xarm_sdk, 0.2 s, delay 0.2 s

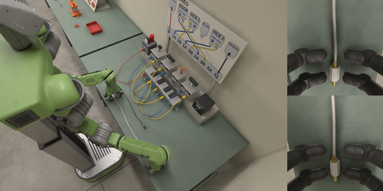R 311 -487 9, 0 1 -100, 100 2 0, 21, tips 19 -18 130, 18 19 131, -18 18 130, -18 -18 130. L 312 52 8, 0 -1 -100, -100 2 0, 21, tips 19 18 130, 18 -18 130, -18 -19 130, -18 18 131. Base. Camera 135 -595 1049, 30 45 -84, 85 -53 2
right.set_servo_cartesian([311.4, -487.3, 8.9, -179.9, -0.3, 91.4])
right.set_gripper_position(139)
right.move_thumb(18.9, -18.1, 130.5)
right.move_index(18.4, 18.6, 130.5)
right.move_middle(-18.4, 18.4, 130.4)
right.move_ring(-18.4, -18.3, 130.4)
left.set_servo_cartesian([311.6, 51.6, 8.1, 179.9, -0.3, -91.2])
left.set_gripper_position(140)
left.move_thumb(18.5, 18.4, 130.4)
left.move_index(18.4, -18.4, 130.5)
left.move_middle(-18.4, -18.8, 130.5)
left.move_ring(-18.4, 18.4, 130.7)
base.move(0.0, 0.0, 0.0)

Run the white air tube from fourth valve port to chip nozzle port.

right.set_servo_cartesian([310.6, -487.5, -5.2, -180.0, -0.1, 91.4])
right.move_thumb(18.9, -17.9, 129.6)
right.move_index(18.4, 18.9, 130.3)
right.move_middle(-18.4, 18.8, 130.2)
right.move_ring(-18.4, -18.6, 130.2)
left.set_servo_cartesian([311.7, 51.5, -6.2, 180.1, -0.4, -91.2])
left.set_gripper_position(139)
left.move_index(18.4, -18.2, 130.3)
left.move_middle(-18.4, -18.6, 130.8)
left.move_ring(-18.4, 18.2, 130.6)
